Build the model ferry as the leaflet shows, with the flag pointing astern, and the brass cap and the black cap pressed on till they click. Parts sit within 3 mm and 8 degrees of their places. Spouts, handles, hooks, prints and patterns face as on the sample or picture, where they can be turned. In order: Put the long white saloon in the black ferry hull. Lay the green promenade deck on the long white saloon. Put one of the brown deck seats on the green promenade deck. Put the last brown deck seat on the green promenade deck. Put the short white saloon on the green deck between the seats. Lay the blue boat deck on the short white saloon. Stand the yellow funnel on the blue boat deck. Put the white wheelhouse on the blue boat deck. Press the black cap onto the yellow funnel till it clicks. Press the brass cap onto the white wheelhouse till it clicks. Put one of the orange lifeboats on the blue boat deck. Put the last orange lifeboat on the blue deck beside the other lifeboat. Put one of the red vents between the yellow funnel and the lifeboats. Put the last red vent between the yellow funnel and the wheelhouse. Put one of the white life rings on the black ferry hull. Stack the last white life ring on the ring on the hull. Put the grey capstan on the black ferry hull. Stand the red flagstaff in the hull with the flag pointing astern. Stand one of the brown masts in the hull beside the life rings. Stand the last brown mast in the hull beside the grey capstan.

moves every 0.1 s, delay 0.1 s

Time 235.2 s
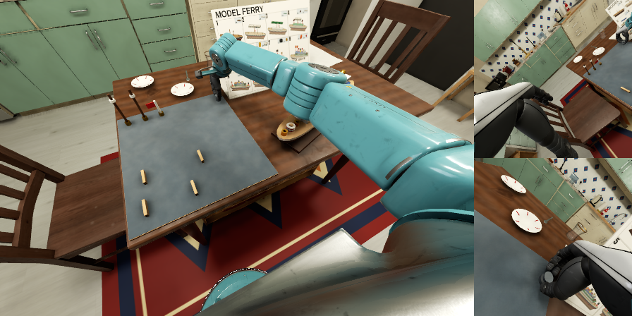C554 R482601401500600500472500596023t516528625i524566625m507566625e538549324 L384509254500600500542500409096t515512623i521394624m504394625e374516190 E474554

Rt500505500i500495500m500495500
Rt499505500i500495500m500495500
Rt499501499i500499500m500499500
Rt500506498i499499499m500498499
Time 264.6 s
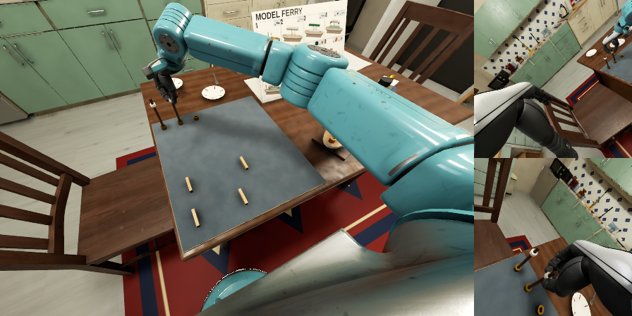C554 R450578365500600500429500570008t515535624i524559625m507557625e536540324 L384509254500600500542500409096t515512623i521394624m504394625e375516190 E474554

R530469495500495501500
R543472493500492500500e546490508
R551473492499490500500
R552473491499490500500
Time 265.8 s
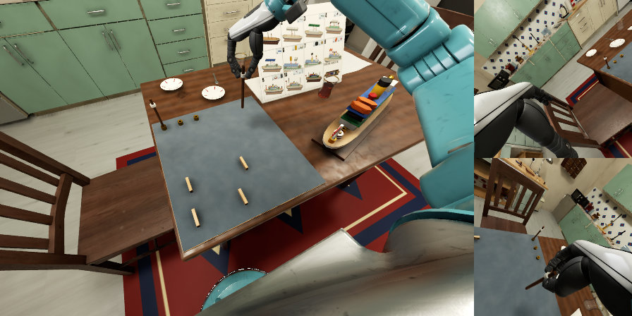C554 R508554354499600500409499541008t515535624i524559625m507557625e588535320 L384509254500600500542500409096t515512623i521394624m504394625e374516190 E474554

R558500490499490500500
R559500490499490500500
R559501490499490500500
R558500490500490500500
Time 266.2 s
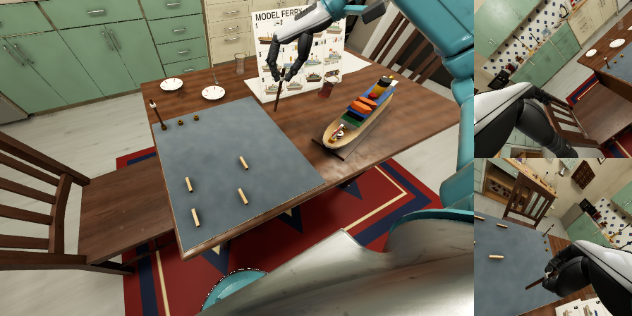C554 R533553349499600499404499527008t515535624i524559625m507557625e606536308 L384509254500600500542500409096t515512623i521394624m504394625e374516190 E474554

R558500491500490500500
R558500490499490499500t500509497m499495497
R558500490499491499500
R557500490499491500500
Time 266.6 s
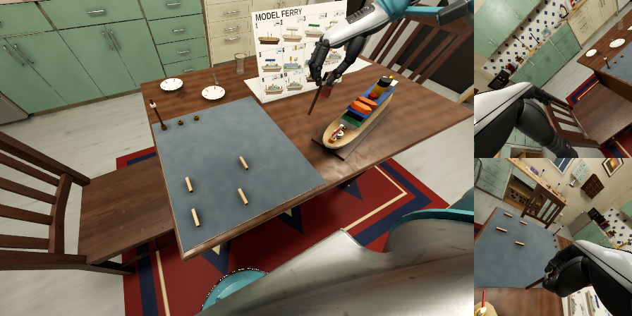C554 R560553344499600499401499512008t515535624i524559625m506557624e621533291 L384509254500600500542500409096t515512623i521394624m504394625e374516190 E474554

R553500491500491500500
R546501492500492500500
R535504494499494499500
R524505496499496499500
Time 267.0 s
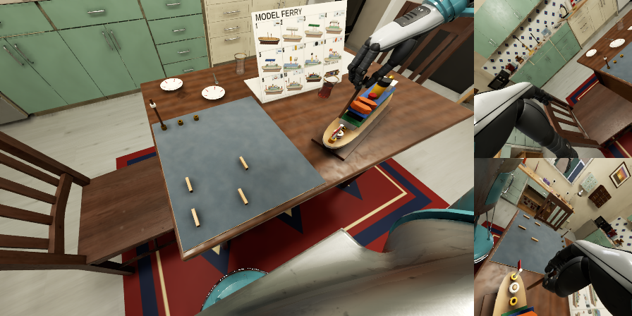C554 R577554341498600499400498502008t515535624i524559625m506556624e625531283 L384509254500600500542500409096t515512623i521394624m504394625e374516190 E474554

R512504498
hold
hold
hold
R500500500
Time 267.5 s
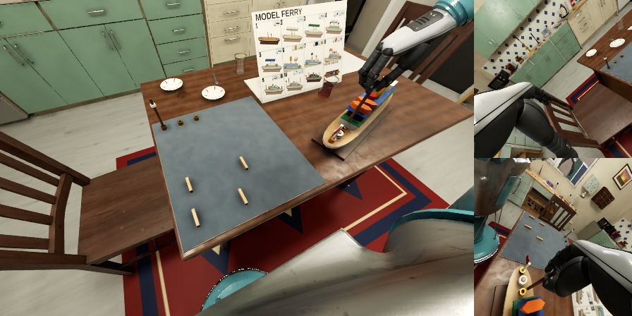C554 R582555340499600498400499499008t515535624i524559625m506556624e626530281 L384509254500600500542500409096t515512623i521394624m504394625e374516190 E474554

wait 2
R500503501499499499500
R500506501498499499500
R500511501
R500514501
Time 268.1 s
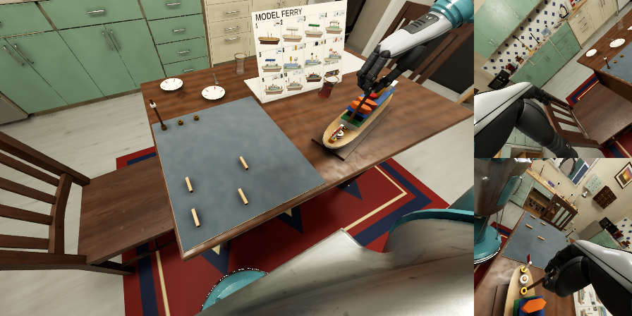C554 R582557340500600496400500498008t515535624i524559625m506556624e625531282 L384509254500600500542500409096t515512623i521394624m504394625e374516190 E474554

R500513500
R500510500
R500509500e501503499
R500508500t499509498m500497499
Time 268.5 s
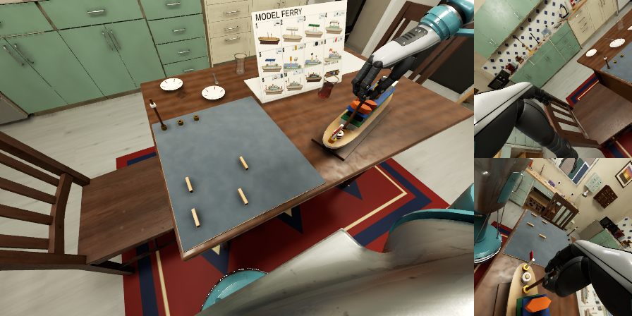C554 R582562340500600496400500499008t515535624i524559625m506556624e626530281 L384509254500600500542500409096t515512623i521394624m504394625e374516190 E474554

R500504500
hold
hold
Rt500505498i499497499m500498499
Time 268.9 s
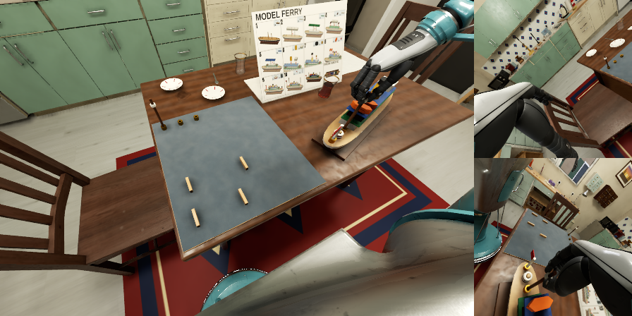C554 R582563340500600496400500499008t514535624i524559625m506557625e626531280 L384509254500600500542500409096t515512623i521394624m504394625e374516190 E474554

hold
hold
R500502500t500506498
R500504500t500509498i499495499m500497499
R500506500t501511496m500496498
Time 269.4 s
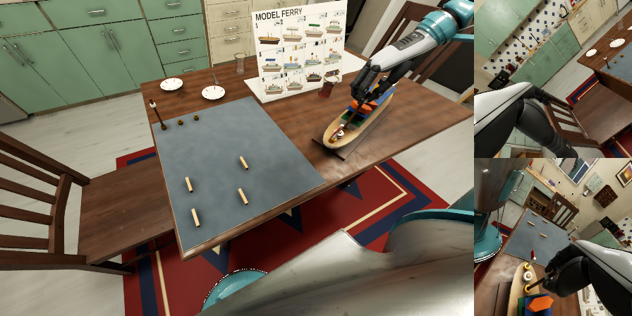C554 R582563340500600496400500499008t514535624i524559625m506557624e626531280 L384509254500600500542500409096t515512623i521394624m504394625e375516190 E474554

R500507500t501513496i499493498m500495498
R500508500t501513495m500494497
R500508500i499492497
Rt501512496
